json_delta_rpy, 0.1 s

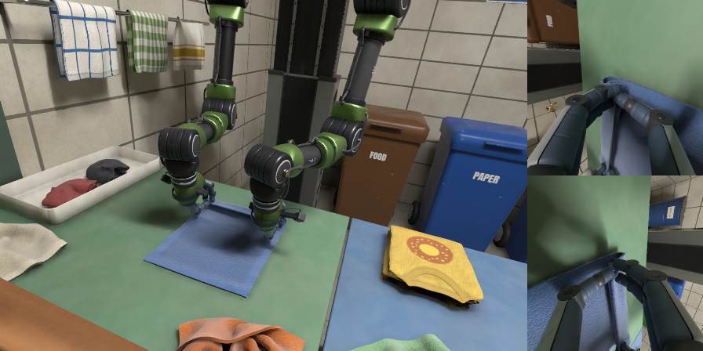R 371 -120 835, -73 0 -68, -68 0 73, 0, tips 0 -9 146, 12 6 147, -12 6 148. L 377 94 834, -73 0 -69, 69 0 -73, 0, tips 0 7 144, 12 0 145, -12 -7 148. Base. Camera 1011 264 1273, -86 -29 -43, -36 93 8

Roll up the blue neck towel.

{"right": {"position": {"x": 2.0, "y": 0.4, "z": -0.6}, "rotation": {"roll": -0.1, "pitch": -1.2, "yaw": 0.0}}, "left": {"position": {"x": 0.0, "y": -0.7, "z": 0.0}, "rotation": {"roll": -0.1, "pitch": -1.3, "yaw": 0.0}}}
